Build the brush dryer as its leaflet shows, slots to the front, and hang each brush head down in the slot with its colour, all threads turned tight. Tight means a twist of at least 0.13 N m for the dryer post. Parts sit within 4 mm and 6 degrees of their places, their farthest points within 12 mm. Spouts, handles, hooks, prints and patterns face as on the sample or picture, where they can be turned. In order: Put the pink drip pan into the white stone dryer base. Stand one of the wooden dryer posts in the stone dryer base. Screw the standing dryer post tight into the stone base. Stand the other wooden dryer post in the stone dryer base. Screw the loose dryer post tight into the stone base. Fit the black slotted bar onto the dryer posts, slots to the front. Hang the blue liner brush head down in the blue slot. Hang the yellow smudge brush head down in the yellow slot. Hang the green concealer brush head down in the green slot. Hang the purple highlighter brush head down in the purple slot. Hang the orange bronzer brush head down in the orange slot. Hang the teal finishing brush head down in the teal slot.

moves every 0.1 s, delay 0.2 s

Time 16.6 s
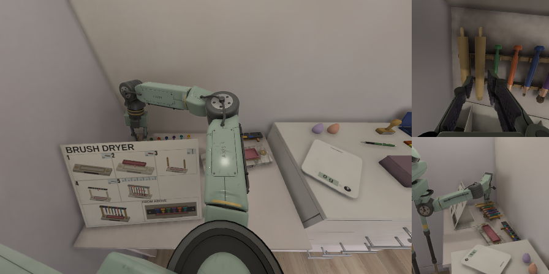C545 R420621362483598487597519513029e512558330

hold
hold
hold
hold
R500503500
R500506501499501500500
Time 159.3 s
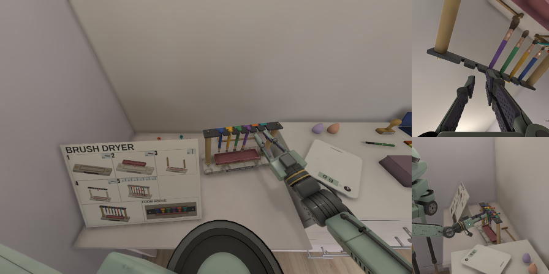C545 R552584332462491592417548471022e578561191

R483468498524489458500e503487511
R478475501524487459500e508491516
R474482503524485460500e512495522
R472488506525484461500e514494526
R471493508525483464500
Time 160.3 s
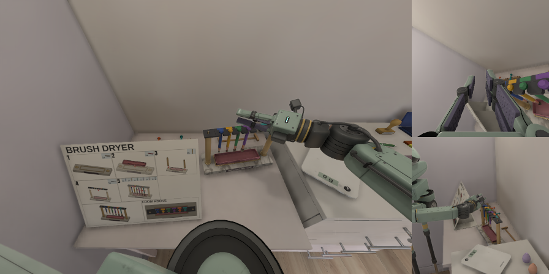C545 R529564336416512552539580545022e586550212

R461512519531475473500e509502558
R459514520532474475500e505502561
R455517521532472477500e500502566
R454518521531472480500e495502566
R453520520531472482500e490503564
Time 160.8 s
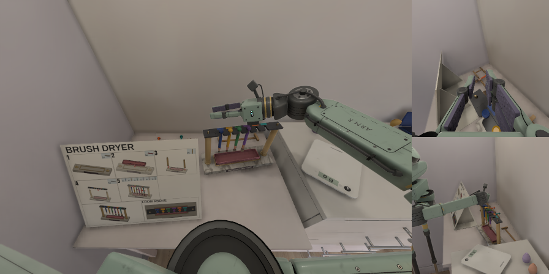C545 R508570346409535524531519593022e592550242

R453522518530473484500e485503561
R453523516527474486500e480503558
R452524515526473487500e476503557
R453526513525474488500e472502553
R453528511524474488500e469501550
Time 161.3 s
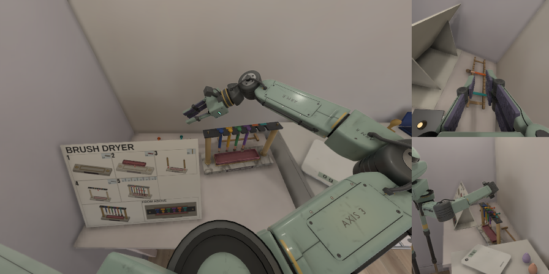C545 R483582356417555502479464591022e586552276

R454530509522474489500e466501547
R456531507521474489500
R458534505521474488500
R460537504520474488500
R464542505520473486500
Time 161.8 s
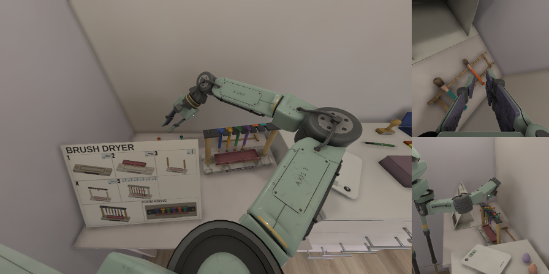C545 R459598361432573491433443548022e568554303

R470545505519474484500
R480543505516480484500e460493521
R489539505512485486500e469493514
R494529503507492492500
R495519501
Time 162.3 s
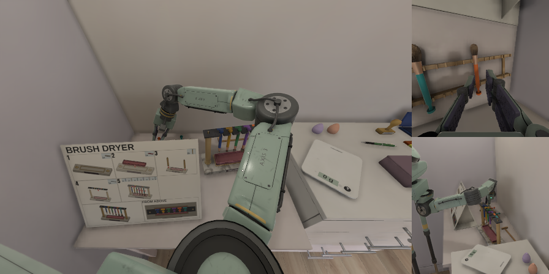C545 R443620364458591492409458495022e546554320

R497509500
hold
R500500499
hold
hold
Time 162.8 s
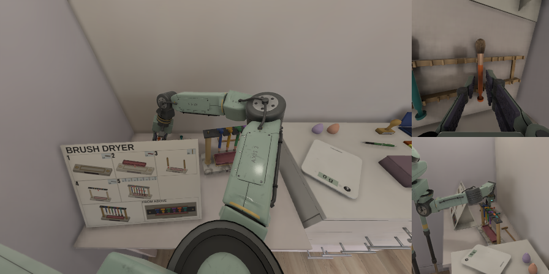C545 R441627364463593494408462489022e541555323

R499502500
R498506500
R496510499
R494512499
R495511499
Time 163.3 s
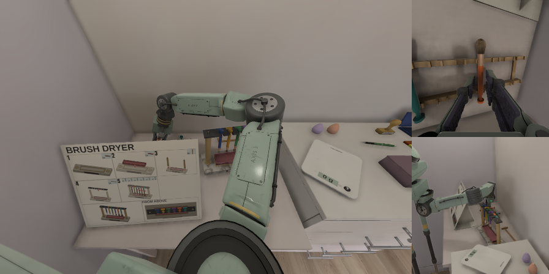C545 R441629364463593494408462489022e541555323

R497509500501500500500
R499505500
R499502499
hold
hold
